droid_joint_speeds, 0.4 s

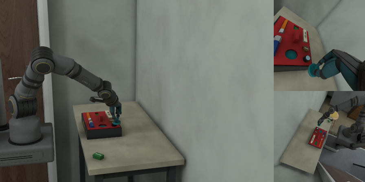R joints 64 33 68 118 8 22 -62, 479 69 109, 6 6 -100, 66 75 8, 4, tips 13 28 104, 13 51 105, 5 38 53. Torso joints 510. Base. Camera 176 -1486 703, 24 93 -28, 97 -25 1

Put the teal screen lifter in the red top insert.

[0.05, -0.07, 0.28, 0.48, 0.12, -0.46, 0.06, 1.00, 0.000, 0.000, 0.000, 0.000, 0.000, 0.000, 0.000, 0.000, 0.000, 0.000, 0.000, 0.000, 0.000]
